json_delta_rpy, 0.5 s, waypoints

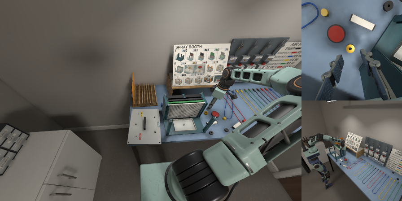R 461 -346 101, -1 1 -100, -70 72 1, 46. Base. Head -5 49. Camera -2 129 728, 66 -5 -75, -8 -100 0

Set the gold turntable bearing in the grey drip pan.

{"arm": {"position": {"x": 3.4, "y": -2.9, "z": -33.0}, "rotation": {"roll": -0.3, "pitch": -0.4, "yaw": 0.0}}, "base": {"forward": -0.1, "left": -0.1, "turn_left": 0.0}, "head": {"pan": 0.2, "tilt": -0.1}}
